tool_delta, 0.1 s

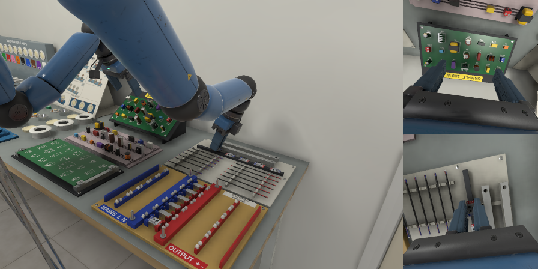R 70 386 808, -29 94 19, 55 0 84, 16. L -255 237 929, 27 87 42, -82 -3 57, 94. Base. Camera 1223, 2 40 92, 100 -5 0

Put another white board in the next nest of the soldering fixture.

R503483479502500494497 L500500500 B500500500
